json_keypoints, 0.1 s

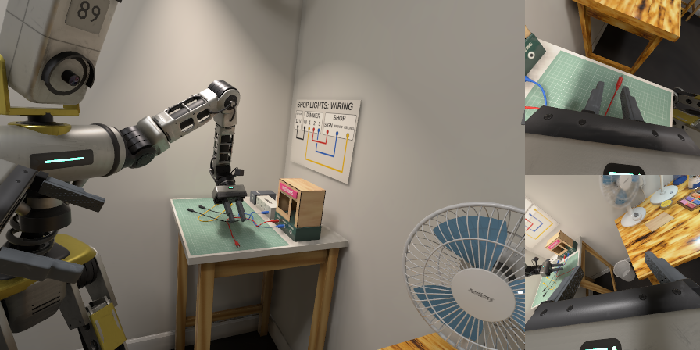R 370 -135 1090, 55 72 -43, 64 -69 -32, 110. L 243 473 894, 64 -40 -65, -53 -85 0, 31. Base. Camera 704 -347 1256, -41 88 -21, 89 44 9
{"right": {"points": [303.5, -220.9, 1141.4, 328.0, -90.0, 1111.2, 411.8, -180.0, 1069.0]}, "left": {"points": [166.5, 522.0, 971.9, 229.9, 452.0, 893.7, 256.9, 494.9, 893.6]}, "base": [0.0, 0.0, 0.000]}

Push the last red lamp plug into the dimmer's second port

{"right": {"points": [303.6, -220.7, 1141.4, 328.0, -89.9, 1111.2, 411.9, -179.8, 1069.1]}, "left": {"points": [171.7, 520.2, 959.9, 225.4, 442.5, 881.6, 257.7, 481.5, 881.6]}, "base": [0.1, 0.2, 0.000]}
